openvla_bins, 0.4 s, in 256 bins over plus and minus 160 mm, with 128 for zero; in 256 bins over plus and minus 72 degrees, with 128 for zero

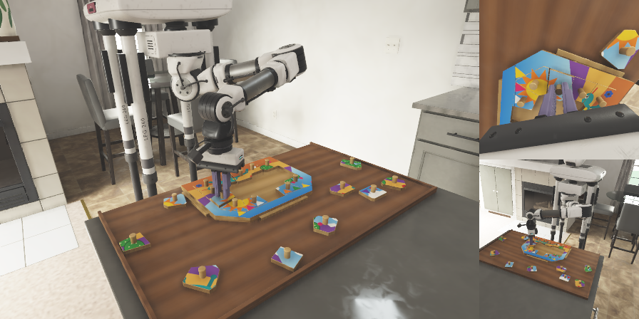R -44 85 794, 4 91 41, -92 -13 37, 13. Base. Camera 1358, -4 -91 -40

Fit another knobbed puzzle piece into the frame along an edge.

128 132 129 128 128 128 17 128 128 128
